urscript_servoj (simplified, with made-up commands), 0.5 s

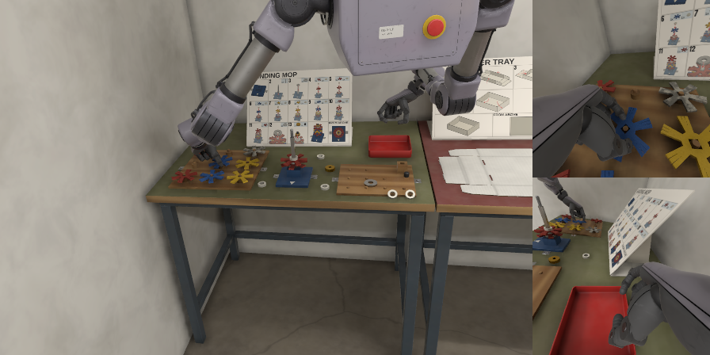R joints 18 2 82 42 -92 -39, 483 -153 867, -34 22 -92, 62 78 -4, 21, tips 15 22 108, 23 71 109, 5 43 74, -11 40 66, -27 37 59. L joints -7 40 80 61 -37 10, 434 500 814, 9 -40 -91, -94 -32 5, 17, tips 14 -23 124, 22 -68 125, 5 -44 71, -11 -40 62, -27 -38 57. Torso joints 552. Base. Camera -994 308 1494, 88 2 -47, -4 -99 -10
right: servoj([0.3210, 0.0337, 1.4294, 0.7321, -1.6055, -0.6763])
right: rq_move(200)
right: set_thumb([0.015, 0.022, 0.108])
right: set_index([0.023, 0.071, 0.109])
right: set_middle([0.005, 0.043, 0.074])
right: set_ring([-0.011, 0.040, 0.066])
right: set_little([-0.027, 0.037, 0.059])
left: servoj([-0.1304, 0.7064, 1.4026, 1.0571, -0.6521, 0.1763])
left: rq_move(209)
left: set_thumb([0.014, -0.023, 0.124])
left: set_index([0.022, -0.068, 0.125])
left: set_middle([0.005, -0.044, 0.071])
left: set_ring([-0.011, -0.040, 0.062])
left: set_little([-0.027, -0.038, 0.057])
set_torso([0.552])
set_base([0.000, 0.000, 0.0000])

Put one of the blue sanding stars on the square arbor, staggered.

right: rq_move(199)
right: set_thumb([0.015, 0.021, 0.108])
right: set_ring([-0.012, 0.041, 0.065])
right: set_little([-0.027, 0.038, 0.059])
left: servoj([-0.3166, 0.8747, 1.7479, 1.0746, -0.6867, 0.3101])
left: rq_move(249)
left: set_thumb([0.018, -0.038, 0.121])
left: set_index([0.021, -0.053, 0.120])
left: set_middle([0.005, -0.044, 0.065])
left: set_ring([-0.011, -0.042, 0.057])
left: set_little([-0.027, -0.039, 0.053])
set_base([0.000, 0.000, 0.0001])
